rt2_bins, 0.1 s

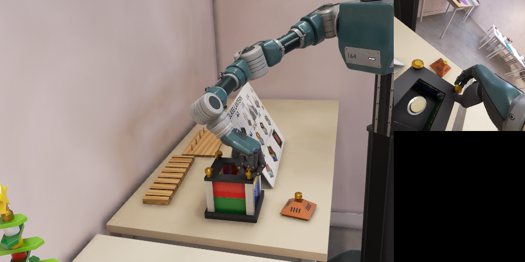R 587 29 161, 0 1 -100, -67 74 1, 17, tips 14 31 124, 24 63 125, 6 63 124, -10 40 64, -21 40 57. Base. Camera 1222 892 714, -45 -81 -36, -85 51 -9

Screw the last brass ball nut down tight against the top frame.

0 128 128 128 128 128 113 249 128 128 128 128 127 128 128 127 128 128 128 127 129 128 127 128 128 128
